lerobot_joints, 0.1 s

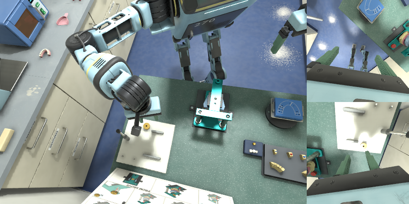R joints 135 68 -93 103 99 -99 43, 482 -399 98, 1 1 -100, -13 -99 -1, 45. L joints 145 31 -83 106 -62 102 -101, 420 112 213, 0 0 -100, 0 -100 0, 110. Torso joints 377. Base. Camera 725 -340 733, -43 -4 -90, 24 96 -15
{"right_j1.pos": 135.3, "right_j2.pos": 68.0, "right_j3.pos": -93.3, "right_j4.pos": 102.5, "right_j5.pos": 98.6, "right_j6.pos": -99.4, "right_j7.pos": 42.8, "right_grip.pos": 41, "left_j1.pos": 145.4, "left_j2.pos": 31.2, "left_j3.pos": -83.4, "left_j4.pos": 106.0, "left_j5.pos": -62.4, "left_j6.pos": 102.2, "left_j7.pos": -100.8, "left_grip.pos": 100, "t1.pos": 376.5, "forward.pos": 0.0, "left.pos": 0.0, "turn_left.pos": 0.0}

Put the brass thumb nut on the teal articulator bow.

{"right_j1.pos": 131.5, "right_j2.pos": 70.8, "right_j3.pos": -94.2, "right_j4.pos": 102.8, "right_j5.pos": 95.2, "right_j6.pos": -95.7, "right_j7.pos": 38.8, "right_grip.pos": 41, "left_j1.pos": 145.4, "left_j2.pos": 31.2, "left_j3.pos": -83.4, "left_j4.pos": 106.0, "left_j5.pos": -62.4, "left_j6.pos": 102.2, "left_j7.pos": -100.8, "left_grip.pos": 100, "t1.pos": 376.5, "forward.pos": 0.0, "left.pos": 0.0, "turn_left.pos": 0.0}
